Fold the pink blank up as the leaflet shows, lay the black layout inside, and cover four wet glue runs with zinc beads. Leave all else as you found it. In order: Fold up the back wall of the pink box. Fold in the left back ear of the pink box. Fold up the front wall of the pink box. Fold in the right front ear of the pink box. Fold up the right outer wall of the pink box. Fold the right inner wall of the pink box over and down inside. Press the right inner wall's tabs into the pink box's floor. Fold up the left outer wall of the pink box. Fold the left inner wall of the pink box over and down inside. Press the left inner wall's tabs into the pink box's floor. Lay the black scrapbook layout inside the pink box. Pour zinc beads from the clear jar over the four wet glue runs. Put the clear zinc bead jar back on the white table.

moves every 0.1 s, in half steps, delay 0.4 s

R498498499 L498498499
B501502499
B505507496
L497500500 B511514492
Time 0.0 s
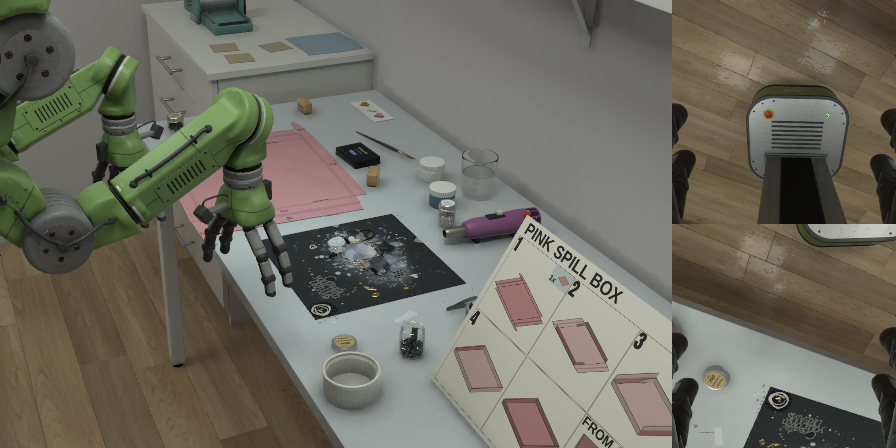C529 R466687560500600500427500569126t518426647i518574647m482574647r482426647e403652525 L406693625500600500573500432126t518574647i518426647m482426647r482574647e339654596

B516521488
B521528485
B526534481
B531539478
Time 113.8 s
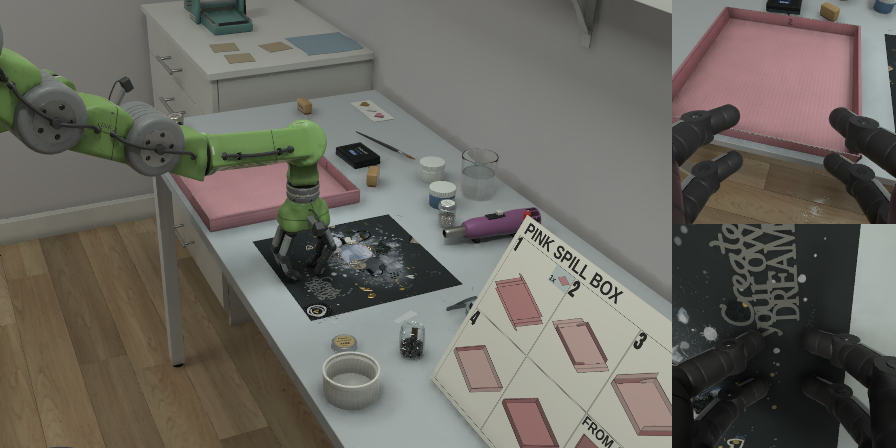C529 R487722617501600500408501460025t519479646i518520646m482520646r482480646e428638573 L413683674566557548559500419060t518538647i518462647m482462647r482538647e304648607

R451514477i500503501m500504501
R451514477i500504501
R453514477m500505501r500502500
R455514478t500501500i500505502m500505502
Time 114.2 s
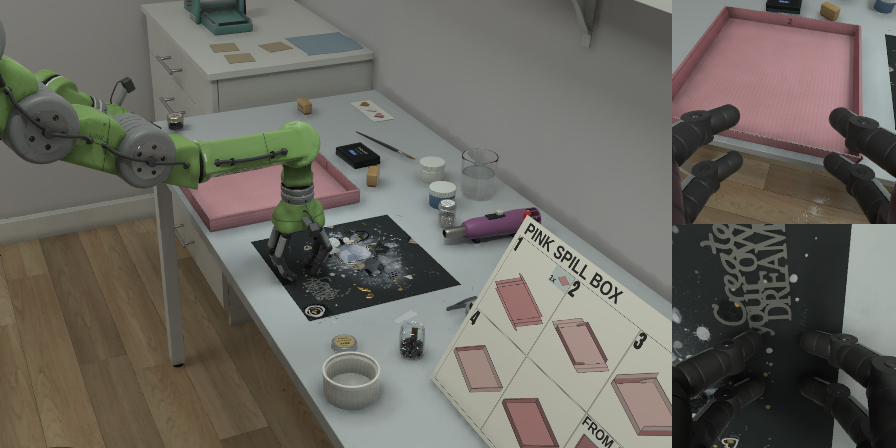C529 R483722615501600501408501460025t519478647i518519646m482519646r482477647e422644569 L413683675566557548559500419060t518538647i518462647m482462647r482538647e304648607

R455514478r500503501
R455514478i500505502
R453514477t500501500i500506502m500505502
R453514477r500503500
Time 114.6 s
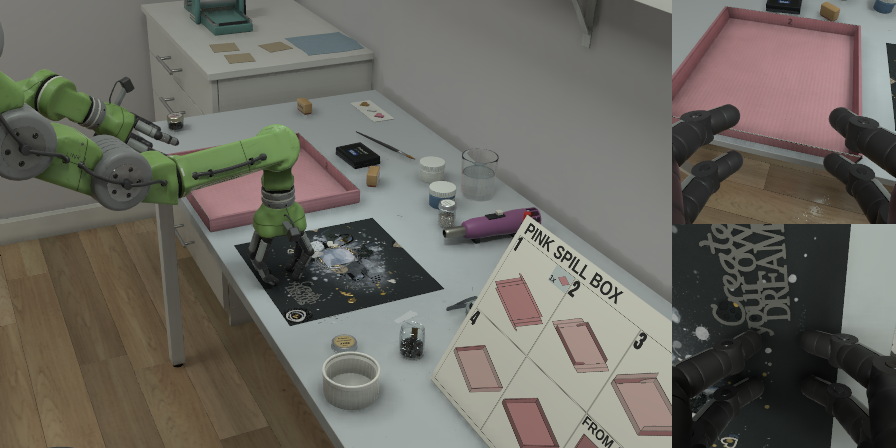C529 R475722612501600501408502460025t519478647i518519646m482520646r482477647e414650564 L413683674566557548559500419060t518538647i518462647m482462647r482538647e304648607

R453516477
R456516478m500505502
R467516484i500506502
hold
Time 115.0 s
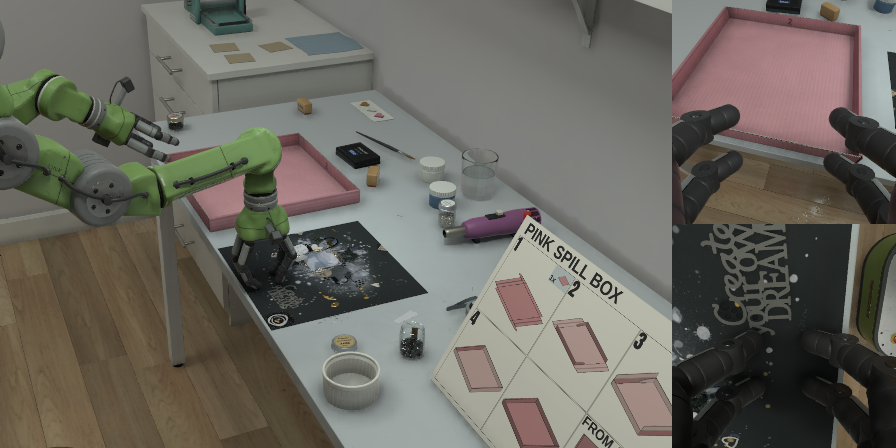C529 R467722608501600501408502460025t519479647i518520646m482521647r482478647e407654559 L413683674566557548559500419060t518538647i518462647m482462647r482538647e304648607

Rr500503500
Rm500506502
R493514496497500503500i500506502
R492514498495500509500
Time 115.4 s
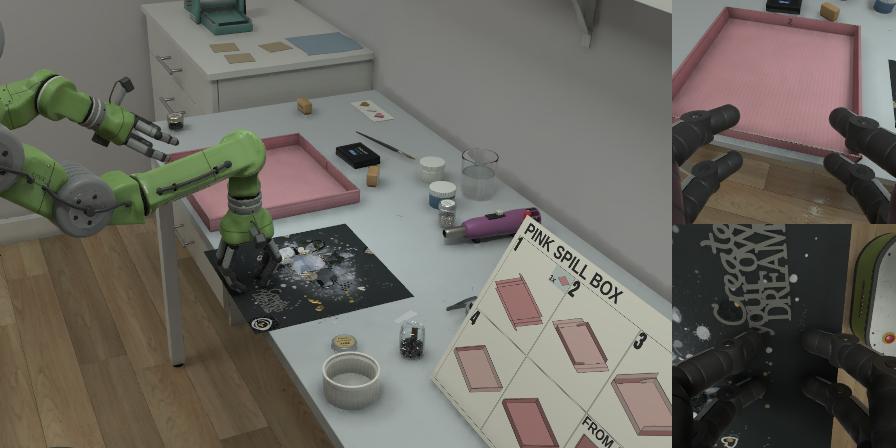C529 R462722606501600501408501460026t519478647i518520646m482520646r482479647e403656556 L413683674566557548559500419060t518538647i518462647m482462647r482538647e304648607

R492514500493500515500i500506502r500501500
R487512496490500518500i500505501m500505501 L500500500
R480510492490500518500m500502500r500499500
R474510488492500519500i500497499m500497499
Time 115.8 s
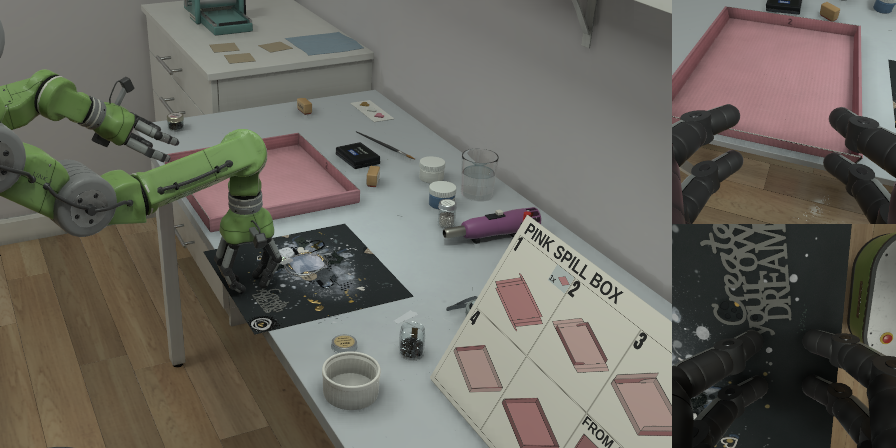C529 R462721606499600499408498460027t519479647i518522647m482522647r482480647e404655558 L413683674566557548559500419060t518538647i518462647m482462647r482538647e304648607

R472510487493500517500i500495498m500496498r500498500
R475512486493500515500m500496499
R477512487r500498500
R482512490i500499500r500498501
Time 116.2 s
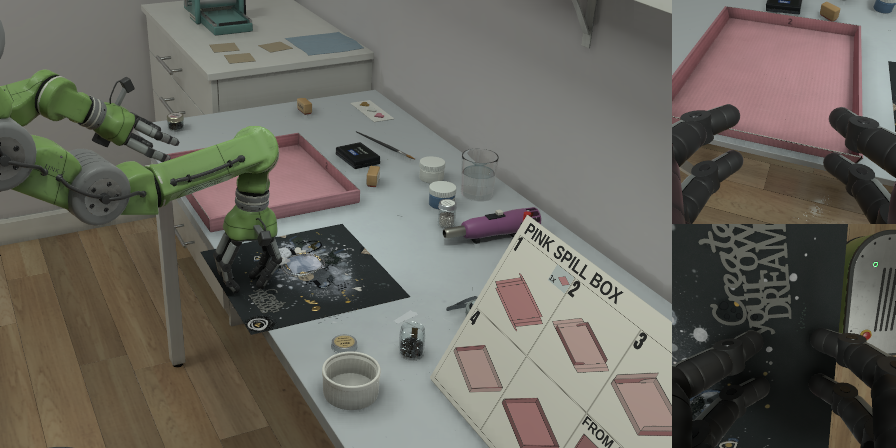C529 R460721606488599494409487461031t519479646i518526648m482525648r482481646e408652561 L413683675566557548559500419060t518538647i518462647m482462647r482538647e304648607

Rt500499501r500497501
hold
R492512493t499497502r500496501
R492508493
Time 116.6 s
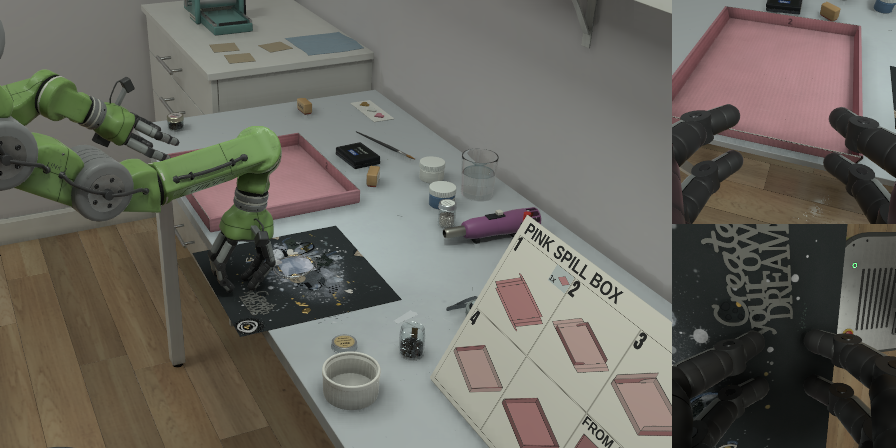C529 R457721605483598492410481461025t519481646i518522646m482522647r482481646e409651561 L413683674566557548559500419060t518538647i518462647m482462647r482538647e304648607

R492496493r500495502
R491484495t500494502i500503500m500503500r500493502
R493480496505502489500t500494501r500496500
R492482498512502474500t501498499i500502500m500502500r500500499
R487488496514502467500t501498499i500504500m500504500r500498499
R487488496515500465500t500500499i500502500m500502500r500500499
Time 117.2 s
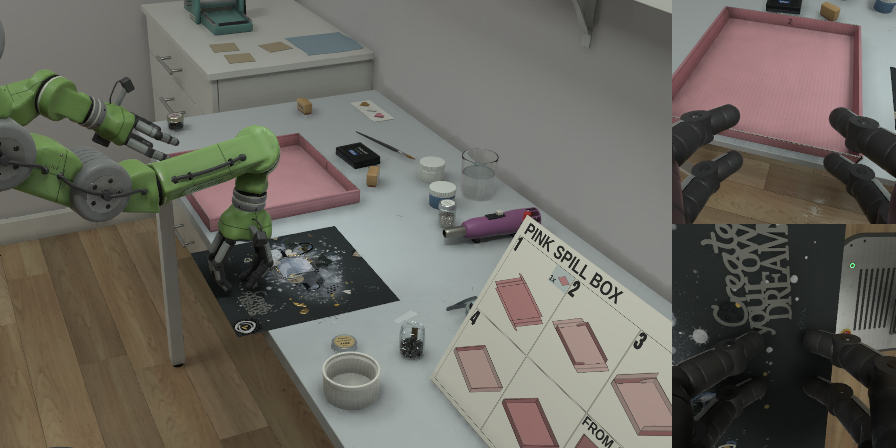C529 R456720604482598491410480461028t518478647i518521647m482521647r482477647e408651560 L413683674566557548559500419060t518538647i518462647m482462647r482538647e304649607

R489490495515500465500t500497500i500505500m500505500r500496500
R489490495515500465500t500499500i500502500m500502500r500498500
R485492493515502465500t500495500i500506500m500505500r500494500
R481492492515502465500i500504500r500496500
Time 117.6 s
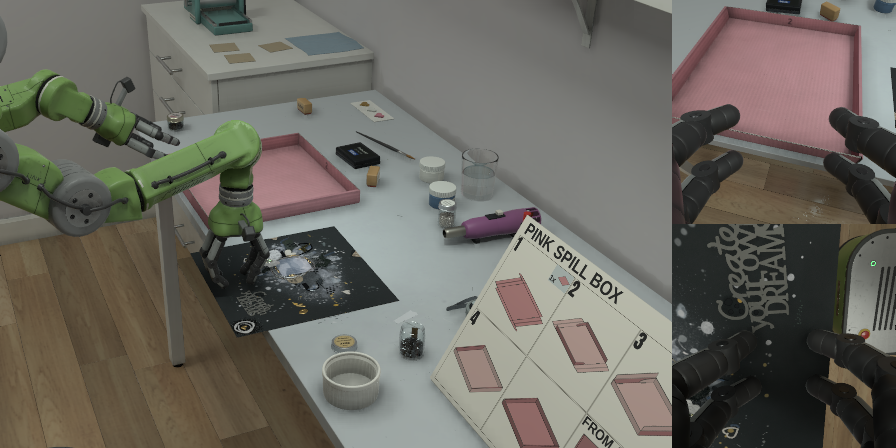C529 R455717604503600501408503461036t519474647i518526647m482526647r482474647e396657552 L413683674566557548559500419060t518538647i518462647m482462647r482538647e304648607

R480492492515500465500
R478492491515500465500
R476494489515500465500t500497500i500503500m500504500r500497500
R478494489515500465500
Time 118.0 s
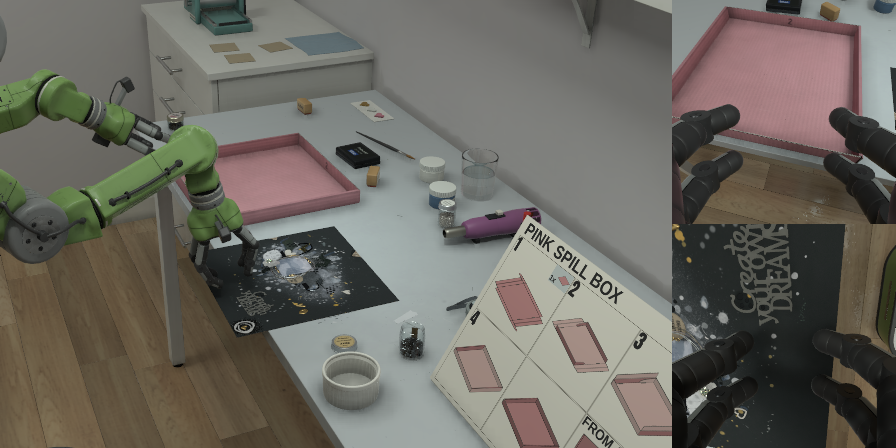C529 R453715603526596510411527463043t518470647i518529647m482529647r482470646e382662540 L413683674566557548559500419060t518538647i518462647m482462647r482538647e304648607

R478494489515500465500
R478494491515498465500
R481494494513498471500
R487496496509498478500
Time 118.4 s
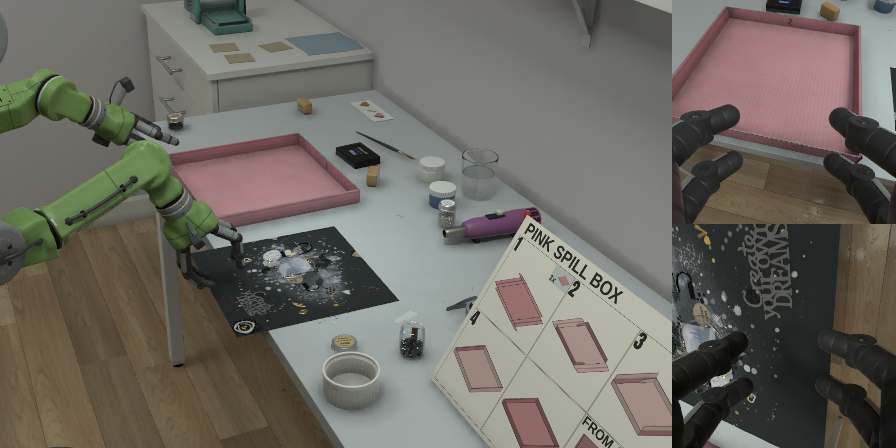C529 R449712601552583520423555468050t518466647i518533647m482533647r482467646e371663527 L413683674566557548559500419060t518538647i518462647m482462647r482538647e304648607

R493500496506500487500
hold
hold
hold
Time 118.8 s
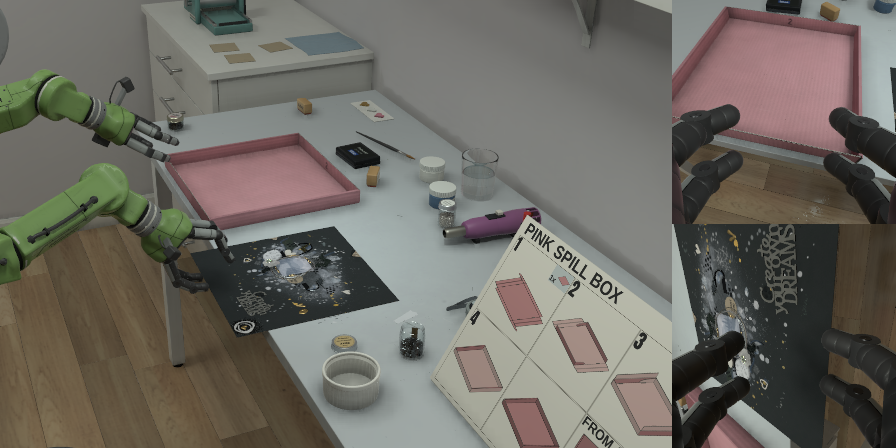C529 R446711600566570527436572473052t518466647i518534647m482534647r482466646e366662516 L413683674566557548559500419060t518538647i518462647m482462647r482538647e304648607

R498526499504502487500
R494550500510502474500
R493556502512500466500
R499548504512500466500
